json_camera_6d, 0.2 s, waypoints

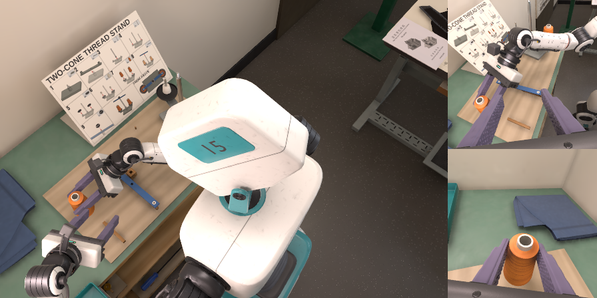R -450 164 1265, -72 61 31, -48 -77 41, 50. L -319 179 1072, 14 -33 93, 98 19 -8, 70. Base. Camera 1334, 1 -48 -88
{"right": {"position": [-0.450, 0.164, 1.265], "rotation": [-0.496, -0.152, -0.855, -0.478, -0.774, 0.415], "gripper": 0.050}, "left": {"position": [-0.319, 0.179, 1.072], "rotation": [0.145, -0.925, -0.352, 0.979, 0.186, -0.085], "gripper": 0.070}, "base": [0.000, 0.000, 0.000]}

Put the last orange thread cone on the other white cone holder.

{"right": {"position": [-0.432, 0.119, 1.253], "rotation": [-0.510, -0.183, -0.841, -0.432, -0.791, 0.434], "gripper": 0.037}, "left": {"position": [-0.319, 0.179, 1.072], "rotation": [0.145, -0.925, -0.351, 0.979, 0.186, -0.084], "gripper": 0.070}, "base": [0.000, 0.000, 0.000]}
